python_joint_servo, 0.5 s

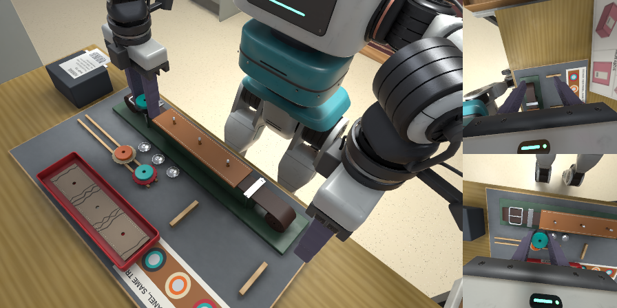R joints 107 33 -98 103 -76 89 -108, 435 -123 130, 0 -1 -100, 4 100 -1, 39. L joints 103 54 -81 93 99 -108 -51, 469 309 202, 0 0 -100, 100 -3 0, 74. Torso joints 350. Base. Camera 703 304 602, -50 -35 -79, -65 76 7
right.servo_j([1.870, 0.580, -1.706, 1.804, -1.325, 1.551, -1.893])
right.gripper.move(0.039)
left.servo_j([1.799, 0.944, -1.422, 1.621, 1.732, -1.891, -0.888])
left.gripper.move(0.074)
torso.move(0.350)
base.move(0.000, 0.000, 0.000)

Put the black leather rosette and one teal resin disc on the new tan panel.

right.servo_j([1.861, 0.499, -1.688, 1.890, -1.320, 1.518, -1.743])
right.gripper.move(0.036)
left.servo_j([1.798, 0.945, -1.422, 1.623, 1.732, -1.890, -0.888])
